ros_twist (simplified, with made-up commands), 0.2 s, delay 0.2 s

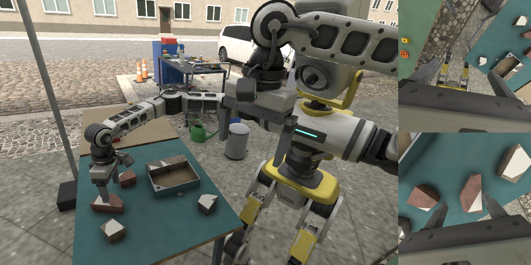R 534 -422 72, 0 1 -100, 73 68 0, 78. L 403 -26 373, 0 0 -100, 0 -100 0, 110. Base. Camera 721 123 582, -66 -58 -48, -68 73 5

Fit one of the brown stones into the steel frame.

right_twist: {linear: {x: 0.006, y: 0.003, z: -0.004}, angular: {x: -0.01, y: -0.03, z: -0.03}}
right_gripper: {position: 0.078}
left_twist: {linear: {x: 0.000, y: 0.000, z: 0.000}, angular: {x: 0.00, y: 0.00, z: 0.00}}
left_gripper: {position: 0.110}
cmd_vel: {linear: {x: 0.000, y: 0.000}, angular: {z: 0.00}}
